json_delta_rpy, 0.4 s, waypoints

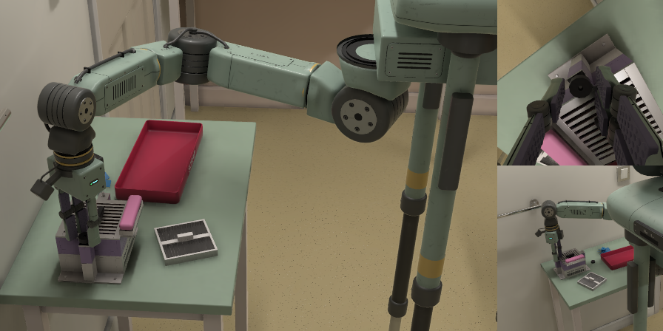R 710 209 840, 0 0 -100, 83 -56 0, 31. Base. Camera 328 1284 1690, 8 -84 -54, -100 -9 0

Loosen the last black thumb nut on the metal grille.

{"arm": {"position": {"x": 0.2, "y": 1.0, "z": 0.0}, "rotation": {"roll": 0.0, "pitch": 0.0, "yaw": -43.2}}}
